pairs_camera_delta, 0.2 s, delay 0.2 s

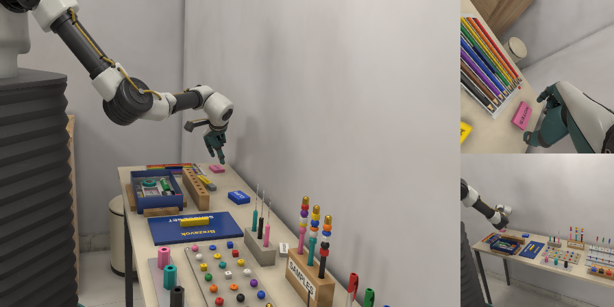R -45 12 1468, 23 88 41, -42 -29 86, 43, tips 15 7 124, 15 87 126, 6 44 74, -10 40 66, -22 39 59. Base. Camera 494, 5 -95 -29

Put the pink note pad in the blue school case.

position x=-2 y=+20 z=+7 rotation rx=-0.4 ry=-0.1 rz=+0.1 index index_x=+0 index_y=+0 index_z=+0 middle middle_x=+0 middle_y=+0 middle_z=+0 ring ring_x=+0 ring_y=+0 ring_z=+0 little little_x=+0 little_y=+0 little_z=+0 | base forward=+0 left=+0 turn_left=+0.0
